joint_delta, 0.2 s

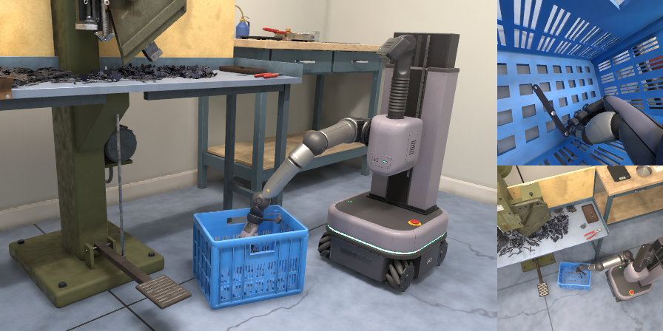R joints 90 -5 -29 68 -102 21 108, 530 -276 115, -33 -16 -93, 94 5 -34, 0, tips 12 35 104, 20 44 105, 5 44 105, -9 36 47. Torso joints 192. Camera 1643 817 903, -68 -68 -28, -72 69 4

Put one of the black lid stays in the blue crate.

R406513482395494496547500t501510497i499494498m500495498r500500500
